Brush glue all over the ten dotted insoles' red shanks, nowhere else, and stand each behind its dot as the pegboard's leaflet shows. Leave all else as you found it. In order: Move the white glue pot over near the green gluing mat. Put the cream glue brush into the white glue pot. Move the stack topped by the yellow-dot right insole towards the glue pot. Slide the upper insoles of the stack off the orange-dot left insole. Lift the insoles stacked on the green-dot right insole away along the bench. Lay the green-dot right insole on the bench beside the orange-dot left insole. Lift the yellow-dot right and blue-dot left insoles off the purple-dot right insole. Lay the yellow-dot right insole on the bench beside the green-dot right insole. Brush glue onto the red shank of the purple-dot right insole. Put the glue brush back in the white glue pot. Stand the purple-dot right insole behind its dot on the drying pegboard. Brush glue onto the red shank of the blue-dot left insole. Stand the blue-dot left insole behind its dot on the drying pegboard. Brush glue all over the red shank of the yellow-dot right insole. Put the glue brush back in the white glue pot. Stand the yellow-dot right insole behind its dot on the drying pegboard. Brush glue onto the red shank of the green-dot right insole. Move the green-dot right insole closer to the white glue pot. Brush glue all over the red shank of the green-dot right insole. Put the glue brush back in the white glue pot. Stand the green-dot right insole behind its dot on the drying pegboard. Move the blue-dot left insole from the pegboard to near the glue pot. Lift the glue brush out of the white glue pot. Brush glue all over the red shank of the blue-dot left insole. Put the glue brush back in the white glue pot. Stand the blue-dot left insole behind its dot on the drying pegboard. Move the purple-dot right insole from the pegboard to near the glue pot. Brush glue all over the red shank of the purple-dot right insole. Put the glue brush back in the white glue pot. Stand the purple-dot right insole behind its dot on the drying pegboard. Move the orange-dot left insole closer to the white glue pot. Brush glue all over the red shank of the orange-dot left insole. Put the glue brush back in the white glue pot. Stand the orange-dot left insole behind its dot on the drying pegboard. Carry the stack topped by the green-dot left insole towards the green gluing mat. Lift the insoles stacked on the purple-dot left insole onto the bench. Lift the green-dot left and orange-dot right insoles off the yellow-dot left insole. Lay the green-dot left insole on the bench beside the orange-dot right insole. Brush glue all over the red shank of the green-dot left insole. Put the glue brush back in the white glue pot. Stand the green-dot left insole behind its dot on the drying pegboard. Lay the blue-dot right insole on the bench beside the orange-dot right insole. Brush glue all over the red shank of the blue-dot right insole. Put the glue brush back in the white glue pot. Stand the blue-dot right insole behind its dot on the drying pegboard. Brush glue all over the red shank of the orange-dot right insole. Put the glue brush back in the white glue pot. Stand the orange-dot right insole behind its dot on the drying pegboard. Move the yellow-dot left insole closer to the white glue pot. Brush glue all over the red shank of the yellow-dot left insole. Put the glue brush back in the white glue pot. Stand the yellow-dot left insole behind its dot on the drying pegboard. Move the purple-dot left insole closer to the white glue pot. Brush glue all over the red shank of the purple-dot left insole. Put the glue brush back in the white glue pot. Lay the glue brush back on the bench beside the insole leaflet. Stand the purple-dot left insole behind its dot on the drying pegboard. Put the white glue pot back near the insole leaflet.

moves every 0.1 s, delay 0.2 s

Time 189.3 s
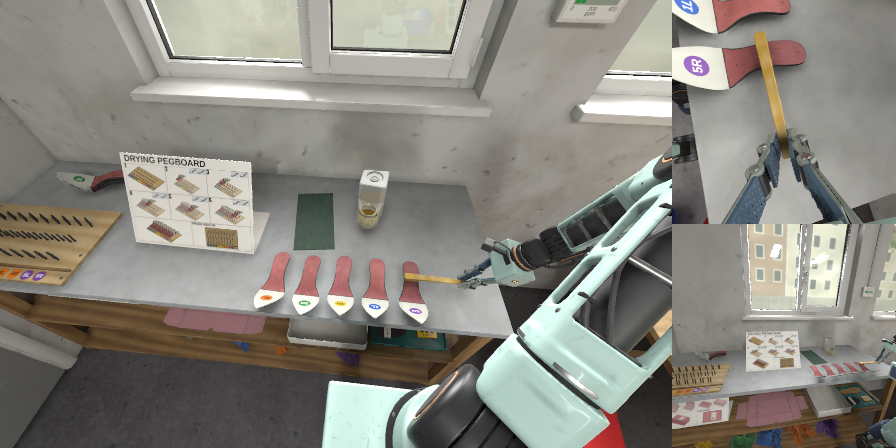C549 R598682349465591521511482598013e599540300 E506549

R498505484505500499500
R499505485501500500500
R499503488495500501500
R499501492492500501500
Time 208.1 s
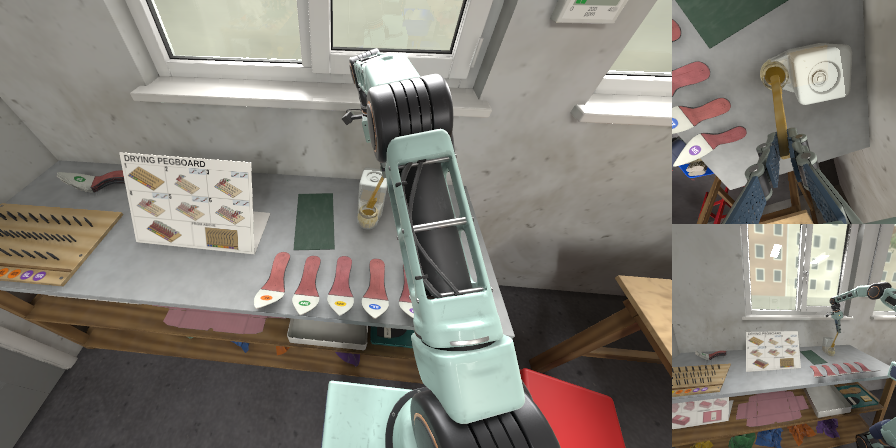C549 R541631413528596495517500599013e527548330 E506549

R499497500500500499500
R499497500
R499497500
R499497500499500499500
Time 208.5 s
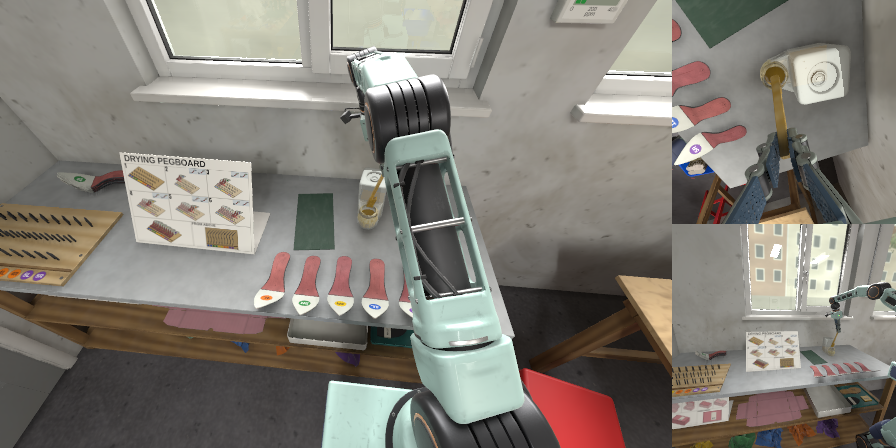C549 R540630413529596495516500599013e526548330 E506549

R499496500
R501493498500500501500
R506491494501500504500
R516498484501500510500
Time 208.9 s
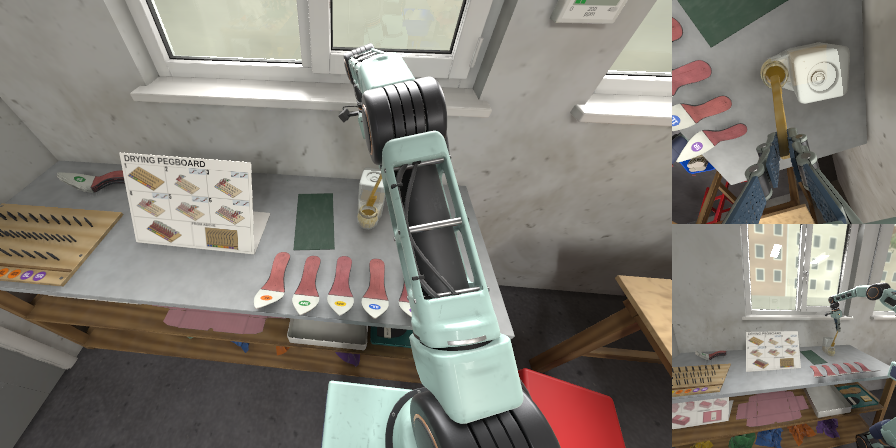C549 R539629413531595495516500599013e526549330 E506549

R524508474502500515500
R528514470502499518500
R527516469502499518500
R528519470502499518500
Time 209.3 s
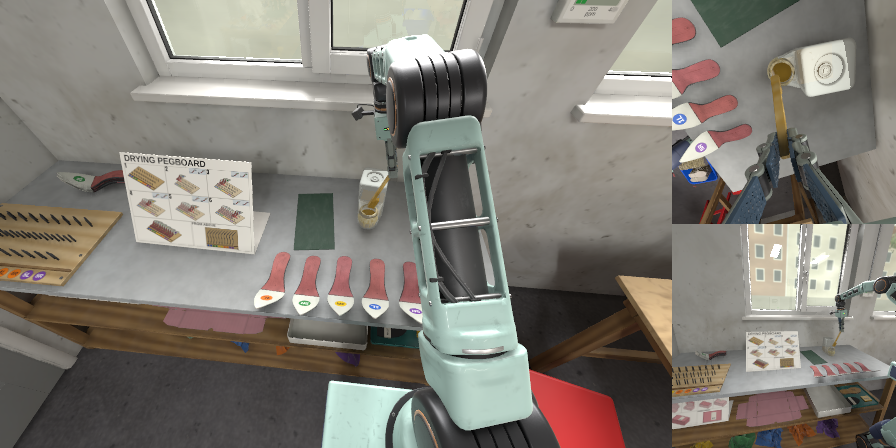C549 R546629406518598497516501599013e534537323 E506549

R528520470502499518500
R528521470502499519500
R528522470502499518500
R528523470502499518500e547506490
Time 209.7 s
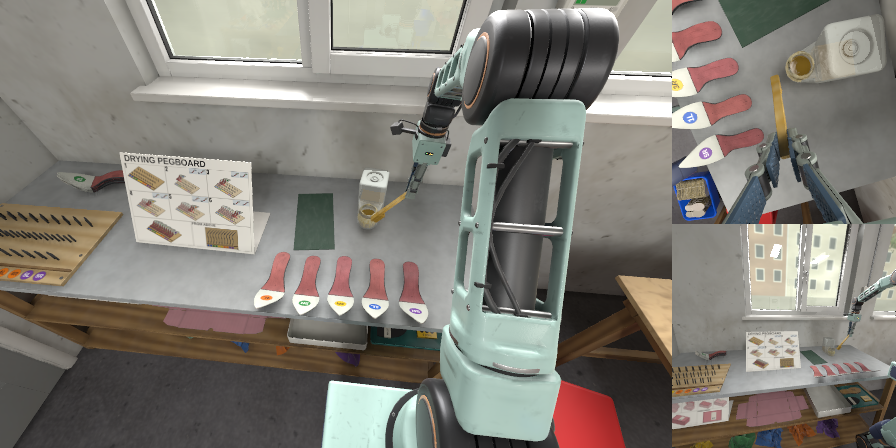C549 R558636393490600500514501599013e551528315 E506549

R528525470502499518500e550511492
R529527470502499518500e550517493
R528528470503499518500e549523494
R528530469503500518500
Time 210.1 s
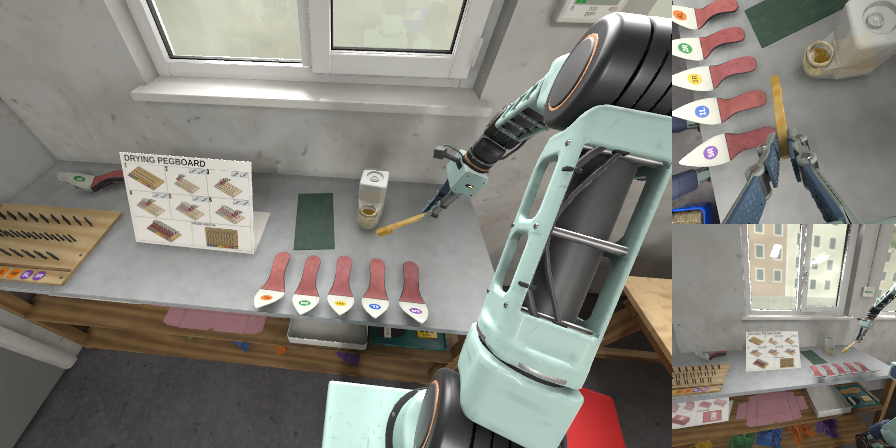C549 R571646380463593503513502599013e571530311 E506549

R529530469503500518500
R528531470503499518500
R528532470502499517500
R526533471502500516500
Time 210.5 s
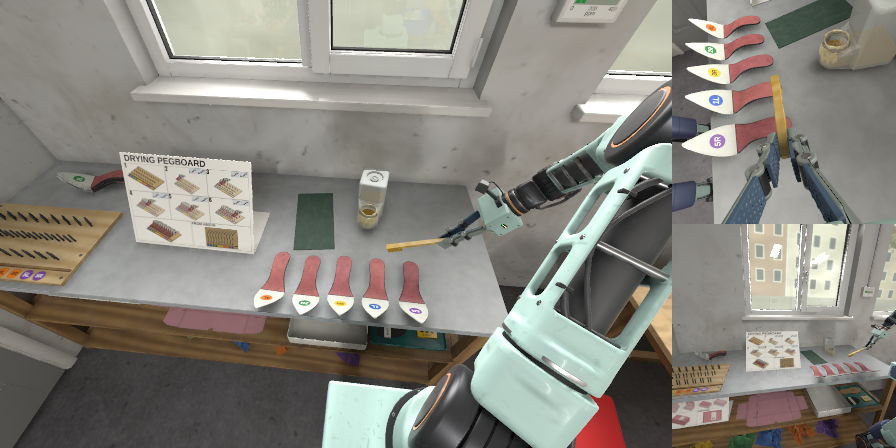C549 R583659367439579506512501599013e593542309 E506549

R525533473503500515500
R519526479502500512500
R512518486501500507500
R505508494501500503500
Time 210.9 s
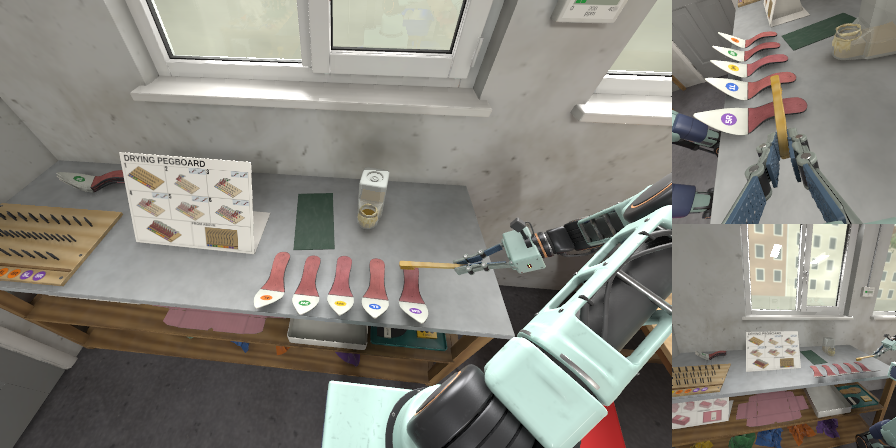C549 R595673355421561508511500599013e612565305 E506549

R501502498
hold
hold
R501502506497499500500
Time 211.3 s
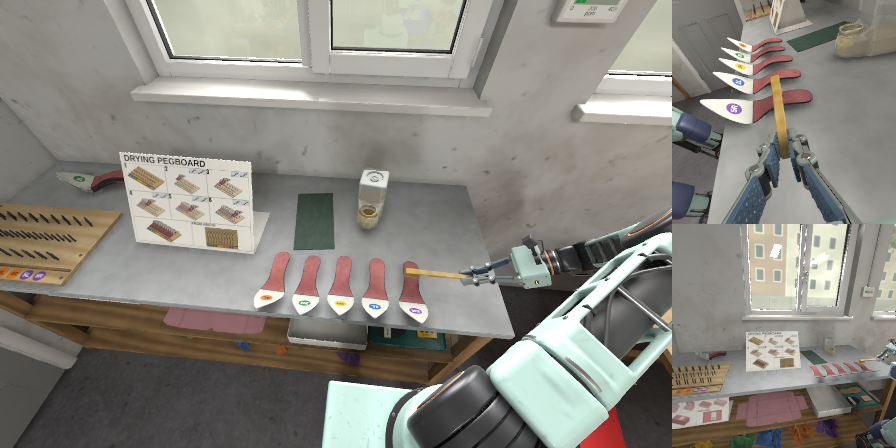C549 R599678351417554509511500599013e616573303 E506549

R502504512493499500500
R502507518490499501500
R502508522488499501500
R502508520489499501500
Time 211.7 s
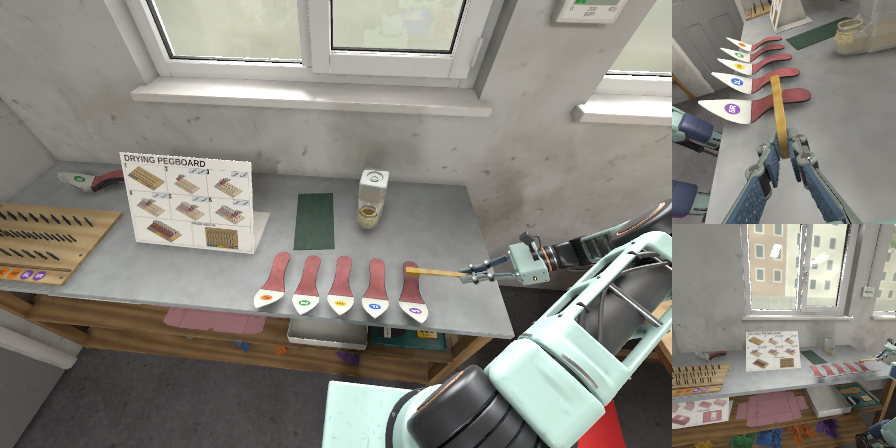C549 R599679354417555506510505599013e615576306 E506549

R501506514493500501500
R501508506497501500500
R500511501
R501509500
